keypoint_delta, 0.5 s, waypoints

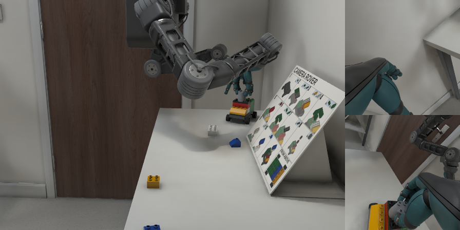R 286 329 1427, -1 100 1, -52 -1 85, 26, tips 14 27 124, 23 67 125, 6 67 125, -10 43 56. L 332 408 1757, 1 100 0, -98 1 18, 96, tips 15 12 123, 21 -106 124, 4 -106 125, -13 -107 122. Base. Camera 449, 0 29 96, 100 -1 0

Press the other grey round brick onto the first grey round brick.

R500500500512500480487499521t501488500i500512500m500511501r500497507 L500500500 B500500500
